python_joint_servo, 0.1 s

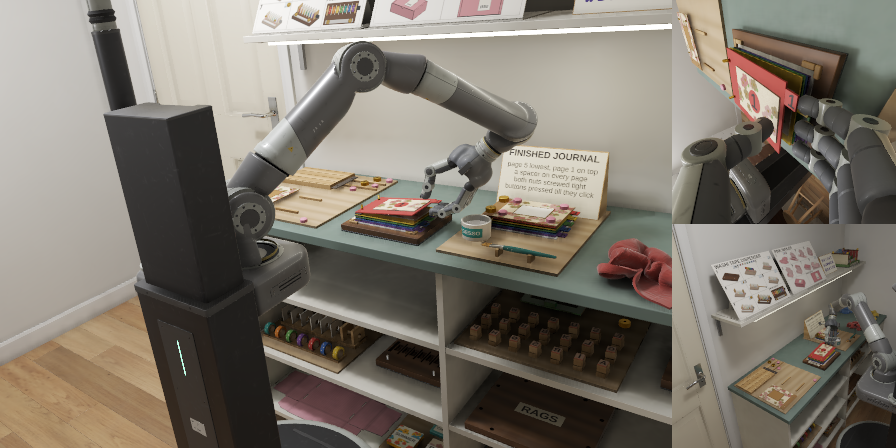R joints 29 44 -12 79 -11 123 -7, 524 -199 907, -19 69 -70, 3 -70 -71, 24, tips 0 -24 176, 30 23 178, 0 22 178, -30 22 178. Torso joints 632. Base. Camera -722 -909 1435, 71 60 -37, 61 -79 -11
arm.servo_j([0.514, 0.763, -0.210, 1.373, -0.191, 2.153, -0.121])
arm.gripper.move(0.024)
arm.move_thumb(0.000, -0.024, 0.176)
arm.move_index(0.030, 0.023, 0.178)
arm.move_middle(0.000, 0.022, 0.178)
arm.move_ring(-0.030, 0.022, 0.178)
torso.move(0.632)
base.move(0.000, 0.000, 0.000)

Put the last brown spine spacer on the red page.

arm.servo_j([0.486, 0.722, -0.244, 1.368, -0.211, 2.115, -0.074])
arm.gripper.move(0.023)
arm.move_thumb(0.000, -0.025, 0.176)
arm.move_index(0.030, 0.022, 0.178)
arm.move_ring(-0.030, 0.021, 0.178)
